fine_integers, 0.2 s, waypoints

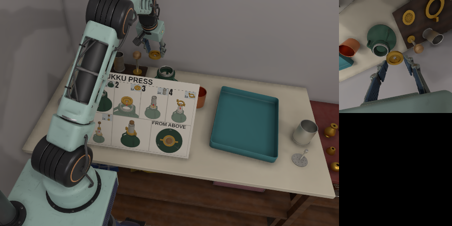R 701 -119 211, 38 -8 -92, 23 97 1, 56. Base. Camera -319 -268 964, 67 4 -75, 13 -99 6
70101,-11943,21110,3186,27248,-523,5565,0,0,0

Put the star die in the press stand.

68758,-17004,19658,1958,27341,-263,4791,-61,-4,-1
